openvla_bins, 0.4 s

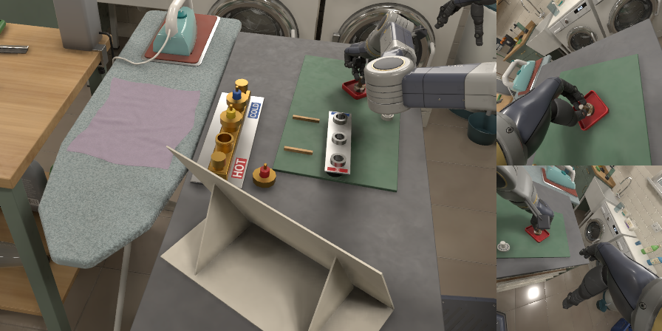R 540 -342 1436, -3 74 67, -67 -51 54, 96, tips 15 -12 123, 21 106 124, 4 106 125, -13 107 122, -28 104 102. L 310 -241 1532, -3 74 67, 35 64 -69, 5, tips 15 -36 124, 24 -57 125, 6 -55 124, -10 -42 58, -22 -41 53. Base. Camera 893, 3 -74 -67

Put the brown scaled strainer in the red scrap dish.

128 128 128 128 128 128 255 128 128 128 128 128 128 128 128 128 128 128 128 128 128 128 128 128 129 128 128 128 68 128 137 128 128 118 128 128 118 129 128 129 131 128 129 130 128 128 128
